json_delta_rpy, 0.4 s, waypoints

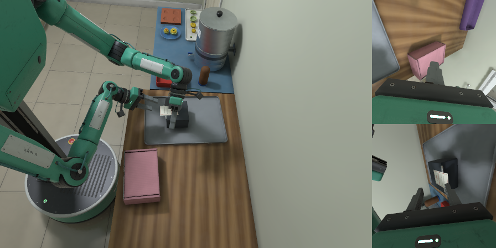R 514 167 147, 87 18 -46, -45 -10 -89, 53. L 627 25 214, -3 -74 -68, -3 -68 74, 0. Base. Camera 673 -495 1043, 1 55 -84, 99 12 9

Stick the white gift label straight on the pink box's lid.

{"right": {"position": {"x": 7.9, "y": 10.4, "z": -46.8}}, "left": {"position": {"x": 0.0, "y": 0.2, "z": 0.0}, "rotation": {"roll": 0.1, "pitch": 0.0, "yaw": 0.0}}, "base": {"forward": -0.1, "left": 0.0, "turn_left": 0.0}}
